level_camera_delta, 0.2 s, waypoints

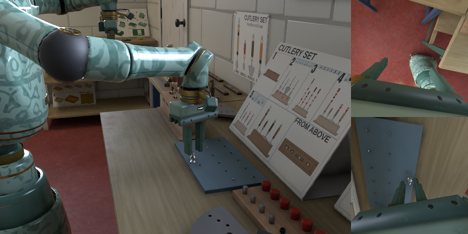R 41 353 786, 0 100 -1, -82 0 -57, 23. L -260 212 1431, 0 100 0, 24 0 -97, 110. Base. Camera 402, 0 33 94, 100 1 0

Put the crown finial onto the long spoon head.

R499506500500501500500 L500500500 B500500500
